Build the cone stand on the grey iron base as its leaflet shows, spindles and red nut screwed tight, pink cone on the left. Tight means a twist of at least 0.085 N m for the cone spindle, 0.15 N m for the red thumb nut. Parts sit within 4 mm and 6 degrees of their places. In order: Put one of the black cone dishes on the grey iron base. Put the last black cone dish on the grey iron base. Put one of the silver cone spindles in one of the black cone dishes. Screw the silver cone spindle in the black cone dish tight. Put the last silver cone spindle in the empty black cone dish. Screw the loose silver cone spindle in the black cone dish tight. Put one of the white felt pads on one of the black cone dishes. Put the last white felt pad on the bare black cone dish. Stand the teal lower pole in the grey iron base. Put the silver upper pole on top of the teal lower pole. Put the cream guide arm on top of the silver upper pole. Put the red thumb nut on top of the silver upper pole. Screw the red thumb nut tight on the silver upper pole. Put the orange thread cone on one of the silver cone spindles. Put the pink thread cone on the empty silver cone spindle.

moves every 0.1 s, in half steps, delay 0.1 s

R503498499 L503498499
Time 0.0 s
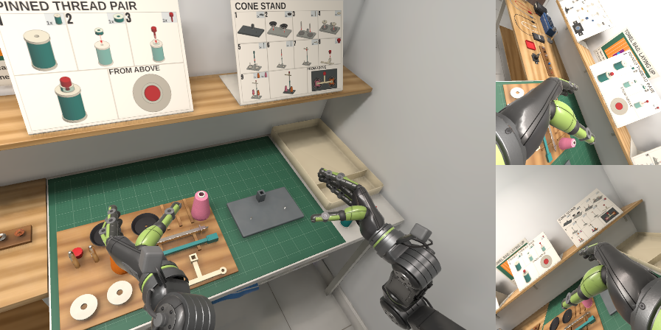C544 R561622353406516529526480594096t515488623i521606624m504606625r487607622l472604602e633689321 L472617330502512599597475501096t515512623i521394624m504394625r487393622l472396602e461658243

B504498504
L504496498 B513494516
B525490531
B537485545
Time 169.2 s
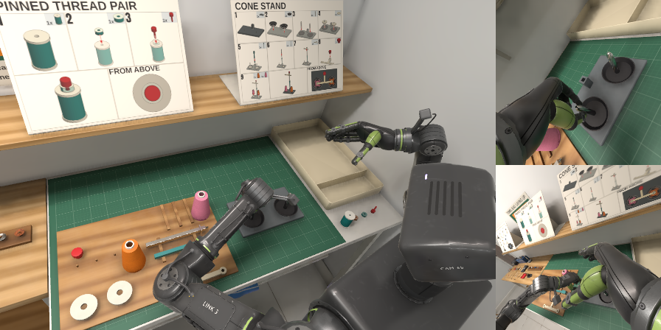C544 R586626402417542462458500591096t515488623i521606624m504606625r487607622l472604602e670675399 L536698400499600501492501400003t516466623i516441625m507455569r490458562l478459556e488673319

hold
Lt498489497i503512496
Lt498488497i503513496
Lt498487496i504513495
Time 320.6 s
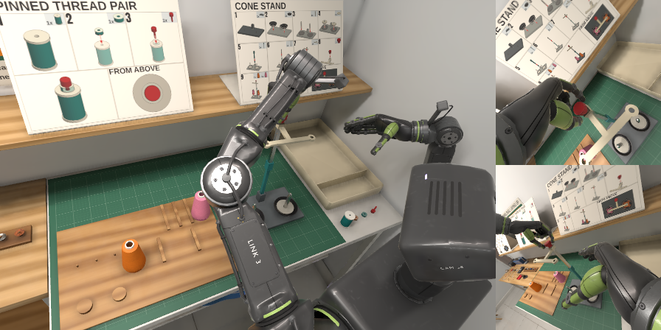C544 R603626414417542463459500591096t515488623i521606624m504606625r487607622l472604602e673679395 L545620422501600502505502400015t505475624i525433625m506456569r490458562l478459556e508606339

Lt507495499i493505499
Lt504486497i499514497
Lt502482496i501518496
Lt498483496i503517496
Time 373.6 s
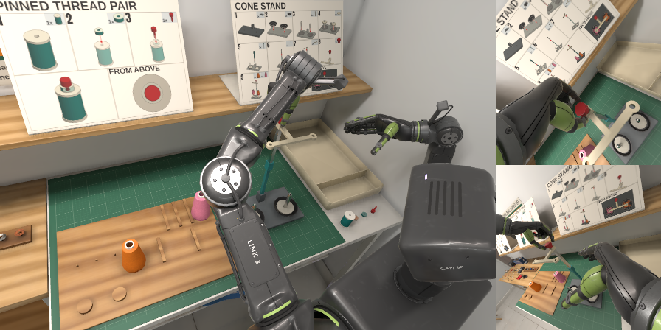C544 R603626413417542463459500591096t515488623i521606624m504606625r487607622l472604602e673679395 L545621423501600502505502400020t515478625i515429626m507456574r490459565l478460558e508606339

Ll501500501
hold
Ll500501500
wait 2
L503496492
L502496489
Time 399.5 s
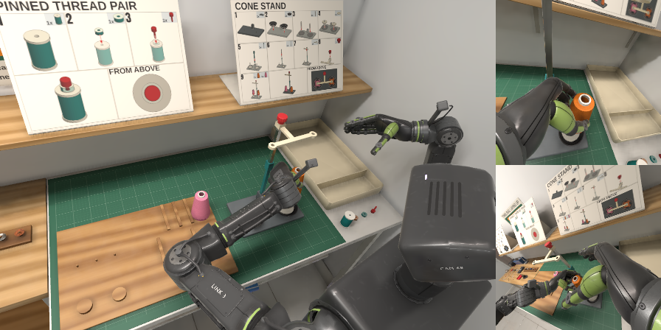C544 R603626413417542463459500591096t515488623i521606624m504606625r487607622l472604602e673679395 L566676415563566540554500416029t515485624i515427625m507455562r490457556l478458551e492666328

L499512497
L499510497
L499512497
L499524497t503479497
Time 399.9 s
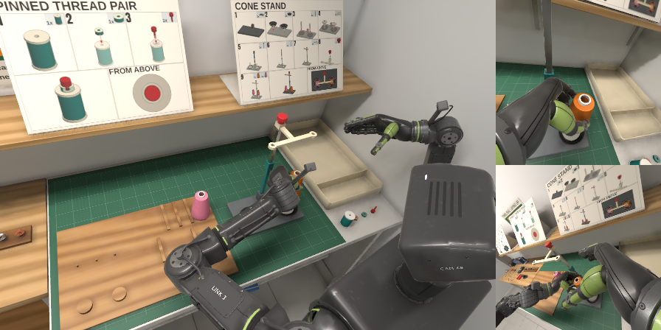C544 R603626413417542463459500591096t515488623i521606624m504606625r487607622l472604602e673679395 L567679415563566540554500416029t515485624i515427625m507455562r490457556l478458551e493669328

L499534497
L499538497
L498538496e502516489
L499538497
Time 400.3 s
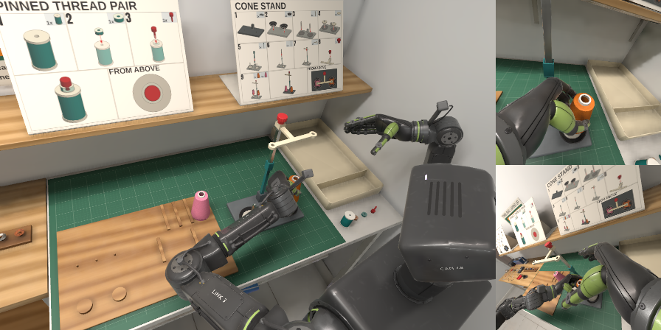C544 R603626413417542463459500591096t515488623i521606624m504606625r487607622l472604602e673679395 L567686415563566540554500416029t515485625i515427625m507455562r490457556l478458551e494673325

L499536497
L499526497
L499516497
L499512497
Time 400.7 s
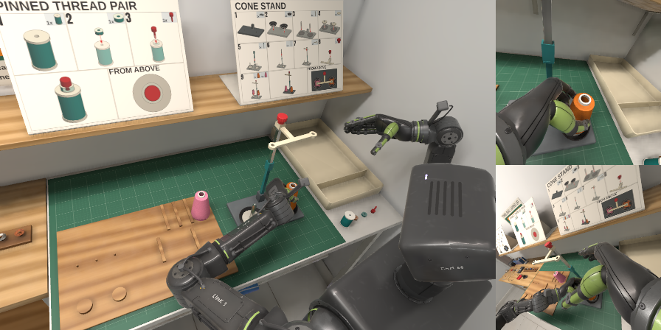C544 R603626413417542463459500591096t515488623i521606624m504606625r487607622l472604602e673679395 L566695415563566540554500416029t515485625i515427625m507455562r490457556l478458551e494677323

L499510497
L499504497
hold
hold
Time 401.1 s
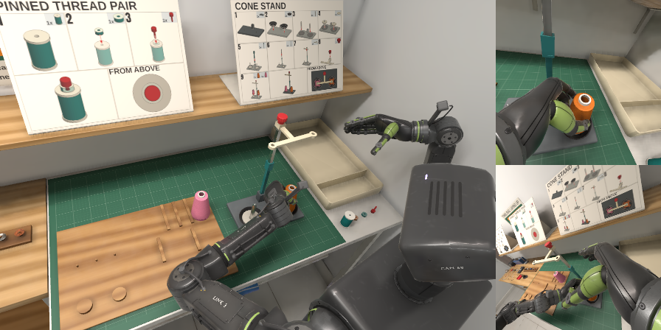C544 R603626413417542463459500591096t515488623i521606624m504606625r487607622l472604602e673679395 L566697415563566540554500416029t516485625i515427625m507455562r490457556l478458551e495678322

L499498497t501489499i502511498
Lt500499500i500501500
Lt500502500i500498500
Lt500504500i499496500
Lt500509500i500488500m500501503r500501502l500501501
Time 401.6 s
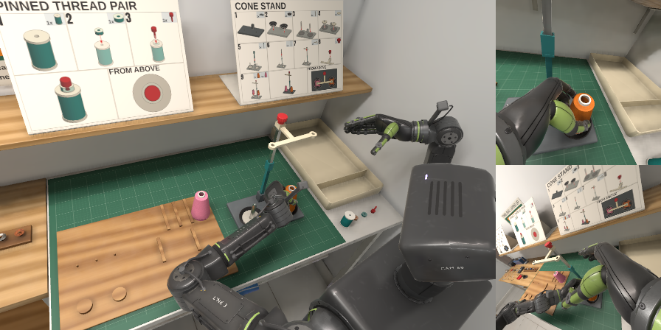C544 R603626413417542463459500591096t515488623i521606624m504606625r487607622l472604602e673679395 L566697415563566540554500416031t515486625i515425626m507455562r490457556l478458551e495679322

Lt500513500i500484500m500501506r500503503l500501504
Lt500508500i501488500m500500507r500502506l500501503
Lt500503500i501495500m500500506r500501504l501501505
Lm500500505l501501504
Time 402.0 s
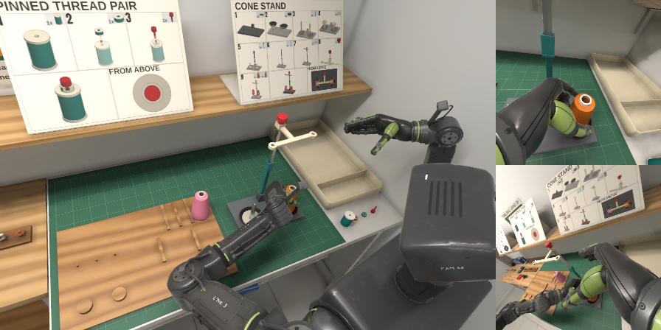C544 R603626413417542463459500591096t515488623i521606624m504606625r487607622l472604602e673679395 L566697415563566540554500416050t515498625i515410626m507456568r490460559l478460554e495678322

L498496496t500499500m500501504r500500502l501501504
L494494494r500500502l500500502
L489488491r500500502l500500502
L482482484r500500502
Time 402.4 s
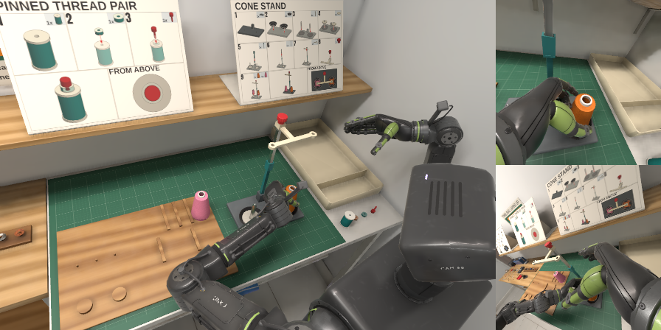C544 R603626413417542463459500591096t515488623i521606624m504606625r487607622l472604602e673679395 L566697415563566540554500416049t515497625i515409626m507457573r490460563l479461559e494678322

L474476478r500500502
L467470469497496501500m500500501r500500502e469476485
L463462457494492501500
L453458451489488502500
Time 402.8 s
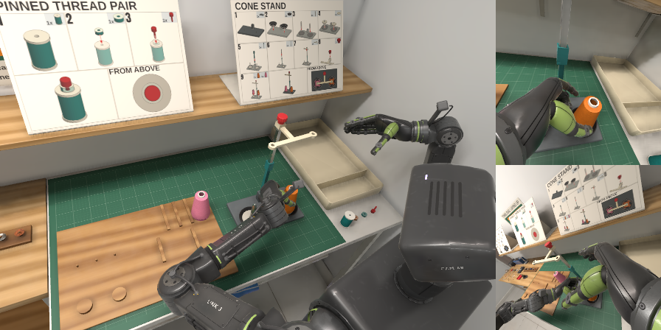C544 R603626413417542463459500591096t515488623i521606624m504606625r487607622l472604602e673679395 L560692410562567541555500417049t515497625i515409626m507457574r490460565l479461560e489675319

L440454449484486502500
L425458454483484501500e458452468
L412464463481482500500
L407472471483482501500
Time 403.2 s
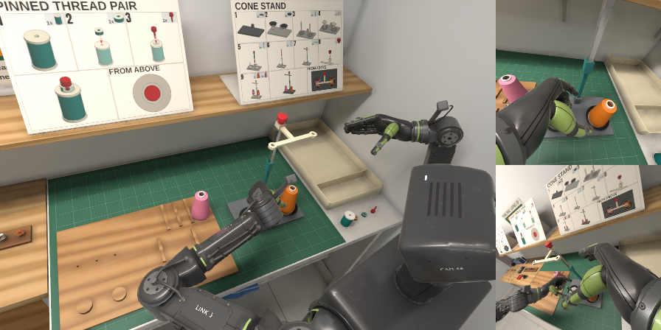C544 R603626413417542463459500591096t515488623i521606624m504606625r487607622l472604602e673679395 L547683400557572540564492424049t515497625i515409626m507457574r490460566l479461560e480667312

L404480476486486500500
L401486479491488499500
L401490484497490501500e470478436
L401496484502494501500e475482432
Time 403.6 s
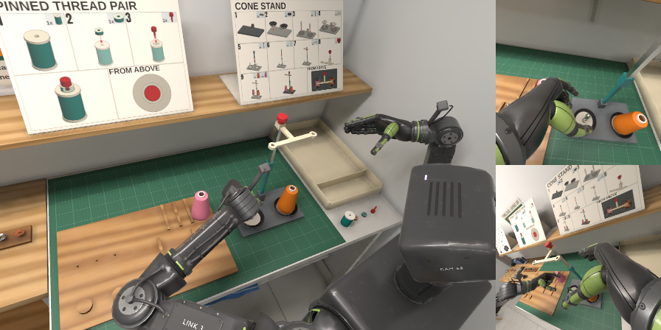C544 R603626414417542463459500591096t515488623i521606624m504606625r487607622l472604602e673679395 L526679395553575539572484433049t515497625i515409626m507457574r490460566l479461560e473661301

L401502484507496500500e481492426
L401510484512498500500e486496422
L401516484515502503500e492500424
L404522483518502502500e497504427
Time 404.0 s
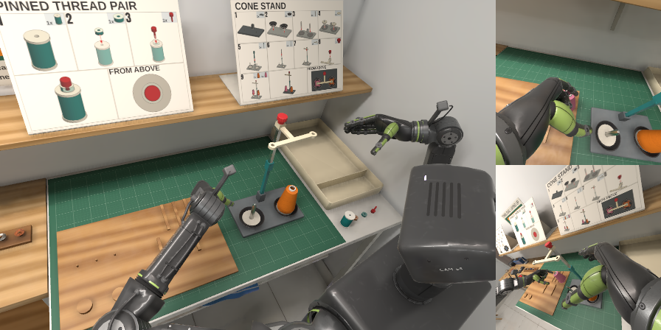C544 R603626413417542463459500591096t515488623i521606624m504606625r487607622l472604602e673679395 L504679392551574544575488435049t515497625i515409626m507457574r490460566l479461560e468658285

L408532481518502502500
L422536485516502501500
L446538491512500500500
L472536499507498500500
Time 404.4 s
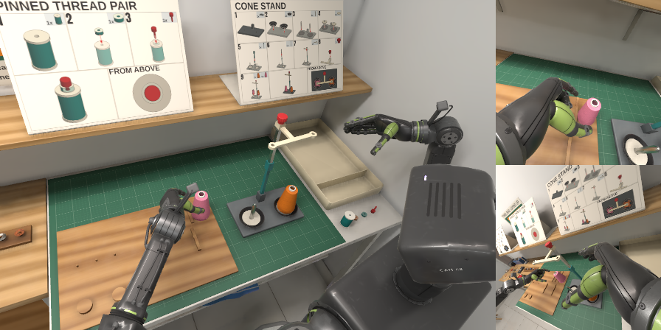C544 R603626413417542463459500591096t515488623i521606624m504606625r487607622l472604602e673679395 L484686389551568552573497432049t515497625i515409626m507457574r490460566l479461560e468659271

L495530508
L505518510
hold
L501498498502500501500
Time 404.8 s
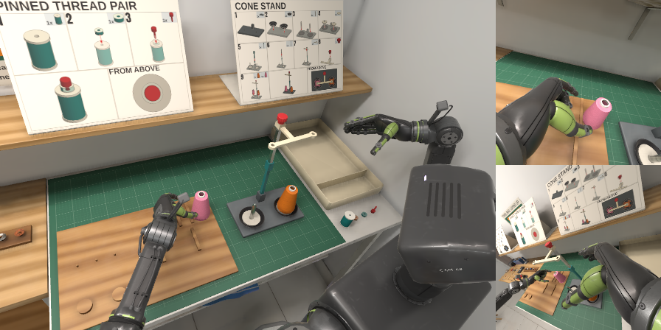C544 R603626413417542463459500591096t515488623i521606624m504606625r487607622l472604602e673679395 L480693390551567555574499432049t515497625i515409626m507457574r490460566l479461560e469662271

hold
hold
L507504507t500505500i500495500
L515510517
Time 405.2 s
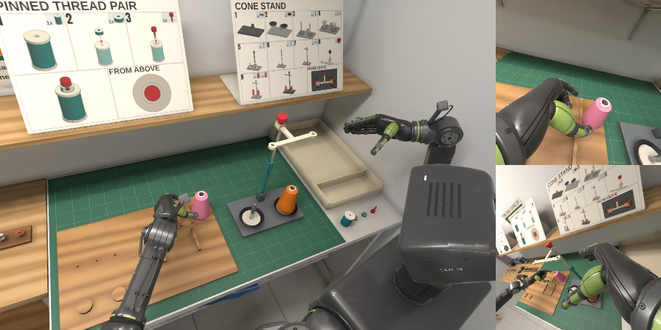C544 R603626413417542463459500591096t515488623i521606624m504606625r487607622l472604602e673679395 L480693390550566555574500432049t515497625i515409626m507457574r490460566l479461560e469662271

L524516525500498500500
L528520527
L528520527
L526518526
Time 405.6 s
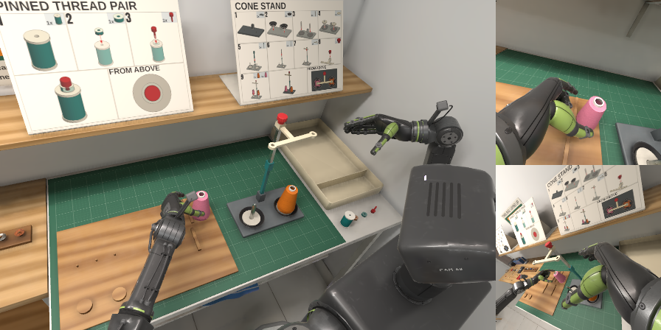C544 R603626413417542463459500591096t515488623i521606624m504606625r487607622l472604602e673679395 L485697396550567555574500433056t515502625i515404626m507457574r490460566l479461560e471667277

L522516521
L516512515
L512508510502500501500
L508504505
